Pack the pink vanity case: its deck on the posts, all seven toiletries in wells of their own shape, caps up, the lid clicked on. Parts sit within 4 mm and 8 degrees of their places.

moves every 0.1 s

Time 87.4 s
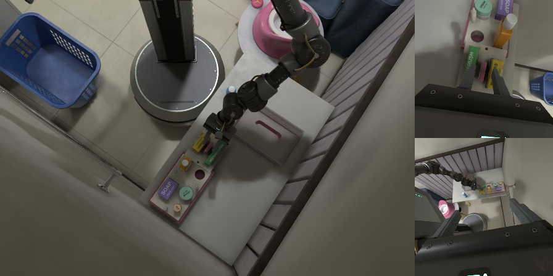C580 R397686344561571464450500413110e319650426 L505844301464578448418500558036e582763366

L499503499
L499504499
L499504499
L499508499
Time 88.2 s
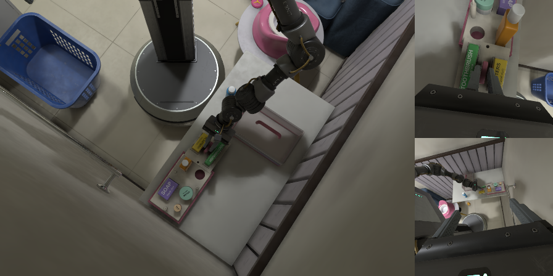C580 R397686344561571465450500413110e319650426 L504850300464578448418500558017e578766366

hold
hold
hold
L500500501500500500483
hold
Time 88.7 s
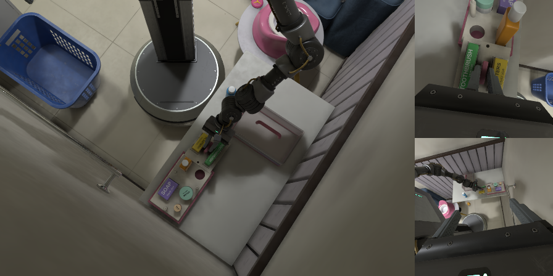C580 R397686344561571465450500413110e319650426 L504851300464578448418500558017e578766366

hold
hold
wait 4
L500498500
L500494501
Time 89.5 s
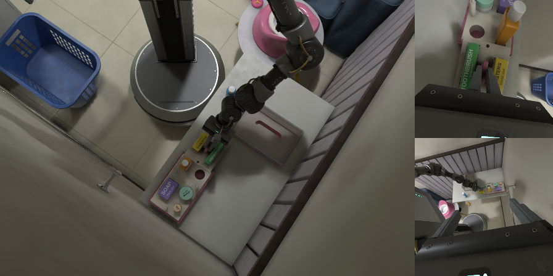C580 R397686344561571465450500413110e319650426 L504850300464578448418500558011e578766366

L500486502
L500479504
L501470505
L501462507
